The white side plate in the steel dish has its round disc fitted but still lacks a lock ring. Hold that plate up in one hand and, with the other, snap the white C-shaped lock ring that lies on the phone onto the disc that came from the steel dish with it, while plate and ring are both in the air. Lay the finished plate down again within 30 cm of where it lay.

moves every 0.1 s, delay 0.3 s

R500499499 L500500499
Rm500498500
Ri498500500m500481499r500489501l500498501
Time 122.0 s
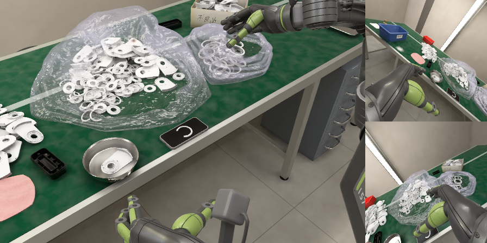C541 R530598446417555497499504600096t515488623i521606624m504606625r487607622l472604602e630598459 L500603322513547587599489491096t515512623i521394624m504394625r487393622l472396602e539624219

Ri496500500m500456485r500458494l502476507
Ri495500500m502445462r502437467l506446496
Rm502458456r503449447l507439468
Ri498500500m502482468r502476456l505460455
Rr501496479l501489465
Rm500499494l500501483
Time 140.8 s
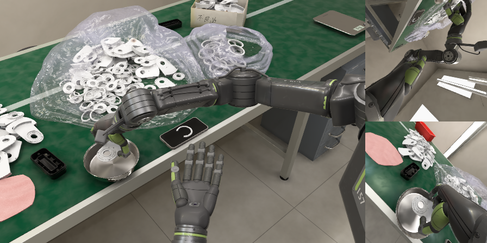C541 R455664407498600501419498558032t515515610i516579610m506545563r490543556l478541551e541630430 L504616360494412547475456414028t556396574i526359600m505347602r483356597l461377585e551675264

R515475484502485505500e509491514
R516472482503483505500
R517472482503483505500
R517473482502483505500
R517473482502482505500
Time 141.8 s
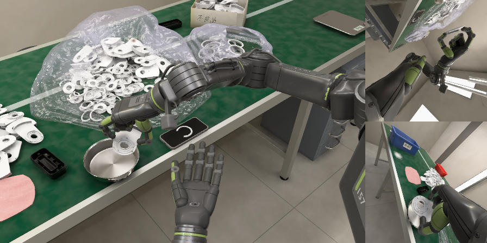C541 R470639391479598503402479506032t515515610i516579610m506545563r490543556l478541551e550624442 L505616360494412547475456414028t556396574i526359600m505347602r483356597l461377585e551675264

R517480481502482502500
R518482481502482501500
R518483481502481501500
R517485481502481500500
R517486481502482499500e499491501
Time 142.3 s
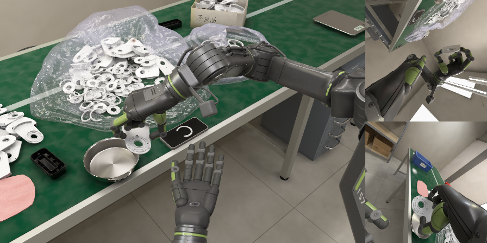C541 R478628381473596499407474472032t515515610i516579610m506545563r490543556l478541551e553620445 L505616360494412547475456414028t556396574i526359600m505347602r483356597l461377585e551675264

R516488481502482498500
R516491481503482498500 Li500500499
R516492481503482497500
R516494481503482496500
R516495482503482496500 Li501496495
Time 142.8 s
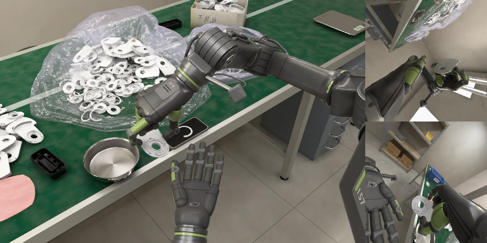C541 R487621371475597495422477442032t515515610i516579610m506545563r490543556l478541551e552616446 L505616360494412547475456414028t556396574i526359600m505347602r483356597l461377585e551675264

R516497481503482496500
R515498482503482495500
R515498481503482495500
R515499481504482495500 Li500497496
R516500481504483495500
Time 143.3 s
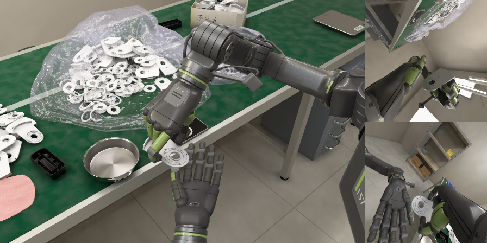C541 R496619362484598493445485418032t515515610i516579610m506545563r490543556l478541551e548614442 L505616360494412547475456414028t556396574i527360601m505347602r483356597l461377585e551675264

R515502482503484495500
R513504485503486495500
R510506488502489495500
R506509492502494496500
R503512496501497496500
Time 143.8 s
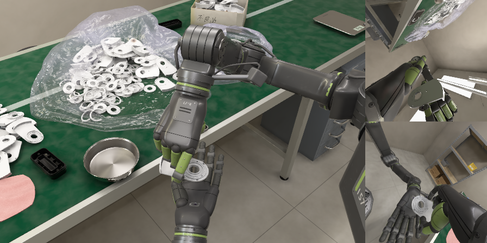C541 R503619353493600496470494405032t515515610i516579610m506545563r490543556l478541551e541613434 L505616360494412547475456414028t556396574i526359601m505347602r483356597l461377585e551675264

R501512499501499497500
R501510500501500498500
R501505500
R501501499
hold
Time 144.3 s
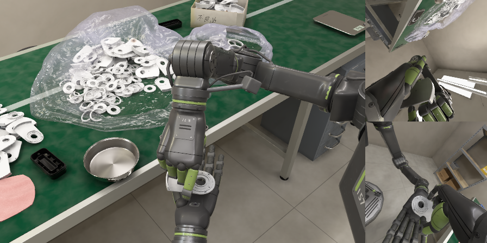C541 R506625350502600499481499402032t515515610i516579610m506545563r490543556l478541551e538615430 L505616360494412547475456414028t556396574i526359601m505347602r483356597l461377585e551675264

hold
R501500500
R501501501
R501502502
R501503502
R501503502
R501502501
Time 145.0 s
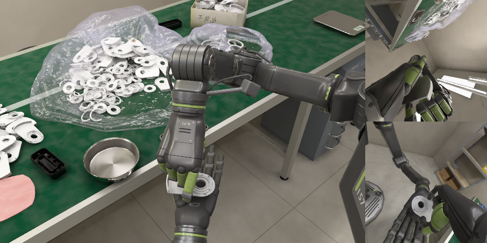C541 R506627350502600499481500402032t515515610i516579610m506545563r490543556l478541551e539616431 L505616360494412547475456414028t556396574i526359601m505347602r483356597l461377585e551675264

R502502501
R502504500
R501504500
R501504499
R501504499
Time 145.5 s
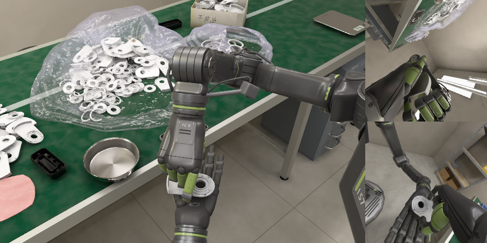C541 R507629351502600499481500402032t515515610i516579610m506545563r490543556l478541551e540618432 L504616360494412547475456414028t556396574i526359601m505347602r483356597l461377585e551675264

R501504499
R500504500
R501499499 Lt499500500
hold
hold
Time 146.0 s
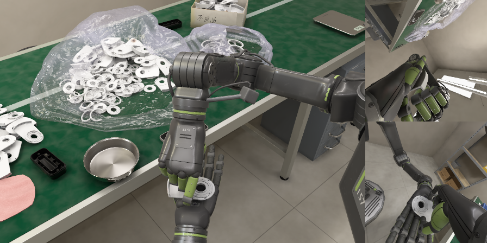C541 R507631351502600499481499402032t515515610i516579610m506545563r490543556l478541551e540619432 L505616360494412547475456414028t556396574i526359600m505347602r483356597l460377585e551675264

Lt503501500
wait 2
R501499500 Lt502500500
R500498500t500503500i500497500
R500497500t500500501i500500501 Lt499500501
R501497499t500498504i500502504 Lt497499501
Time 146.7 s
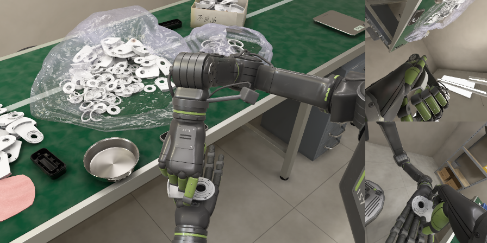C541 R507631351502600499481499402032t515514610i516579610m506545563r490543556l478541551e540619432 L505616360494412547475456414029t557397574i526359600m505347602r483356597l460377585e551675264

R501497499t499498504i500503504
R501497499t500497503i500503504m500499503r500499502l500499501
R501497500i499502502m500499507r501497503l501497503 Lt501500500
R501496500m500498507r500498506l501498505
R501495499t500499500m500499507r500499504l500499503 Lt499500500
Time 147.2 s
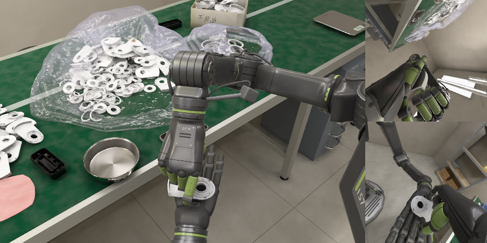C541 R506631351502600499480500402035t515513613i516581613m506545563r490543556l478541551e540619432 L505616360494412547475456414028t556397575i526359600m505347602r483356597l460377585e551675264

R501494499m500500505l500500502 Lt497499500
R501493499r500500502l500501503
R501493500 Lt499499500
R501493500m500500501r500500502
R501495500r500500502l500500501
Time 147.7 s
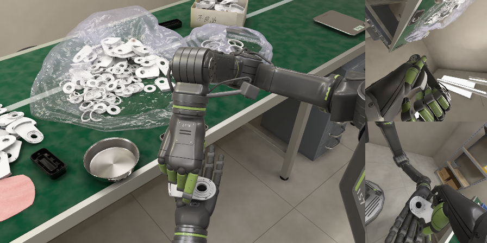C541 R506628351502600499480499402037t515511614i515583615m506543573r490540561l478539556e540618432 L505616360494412547475456414028t555396575i526359600m505347602r483356597l460377585e551675264

R501497499r500500502 Lt498499500
Rr500500502 Lt496499500
Rl501500501
Rr500500501 Lt500500499
Rl501499501 Lt503501500
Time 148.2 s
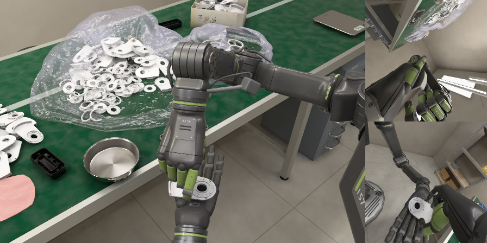C541 R507626351502600499481499402037t515511614i515583615m506543574r490540565l478540559e539616431 L505616360494412547475456414028t555396575i526359600m505347602r483356597l460377585e551675264

hold
R501498499t500503496i500497495
R501493499t500502500i500498500
R501486500t500505499i500495499m500500498r500500498l500501498
R501482503500502501500t500500499i500500499m499500500r499500500l500501500
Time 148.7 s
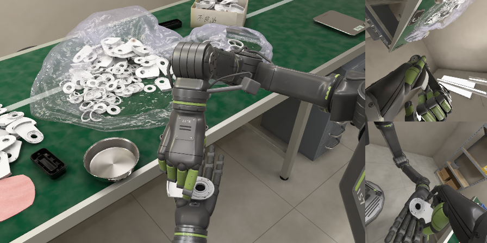C541 R507626351502600499481500402037t515511614i515583615m506543574r490540566l479539560e539616431 L505616360494412547475456414028t555396574i526359600m505347602r483356597l460377585e551675264

R501482506500505501500t500502499i501497498m500500499r500500499l500500499
R501486512499509502500t500504499i501496498m500500497r500501498l500500498
R501491518498512504500t500499500i500501500m500500501r500500501l500500501
R501495522498515505500t500501499i500500499m500500501r500500501l500500501
R501497524498517505500t500497500i499503500m500500502
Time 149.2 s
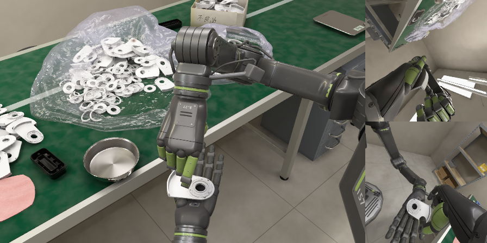C541 R506619353501600499476499403031t515515612i515578612m506543573r490540565l479539559e539613431 L505616360494412547475456414028t555396575i526359600m505347602r483356597l460377585e551675264

R501498525498518505500t500501499i500498499m500500499r500500499l501500499
R501498524498518506500t501504499i501495499m500500497r500500497l501500497
R501499523498518506500t501506499i501494498
R501500523498518506500t500497499i500504500m500500502r500500502l500500502
R501501524498518505500t499496499i499506500r500500502l500500502
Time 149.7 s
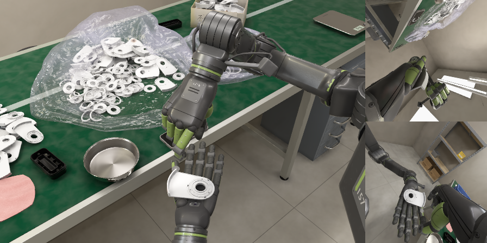C541 R506617366491600496449492415030t515515611i515578611m506543573r490540565l479539559e549613443 L505616360494412547475456414028t555396575i526359600m505347602r483356597l460377585e551675264

R501501524498518505500r500500502
R500502524498518505500t500498499r500500501l500500501
R500504523498518504500
R501505523498518503500
R501506524498518503500
